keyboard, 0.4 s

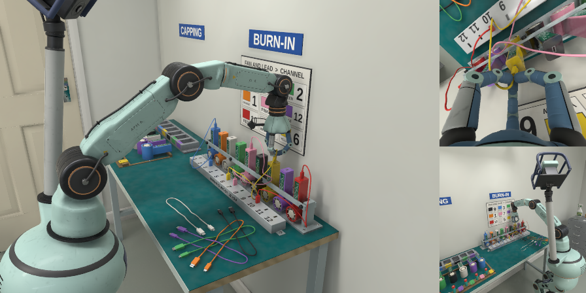R 199 491 1163, 2 100 -4, 51 3 86, 1, tips 0 -8 134, 9 6 134, -6 3 134. Base. Camera 683, 0 37 93, 100 1 0

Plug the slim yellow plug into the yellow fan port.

> a3 f4 w6 x1 thumb 0 1 -1 index -6 -3 -3 middle 3 -1 -3
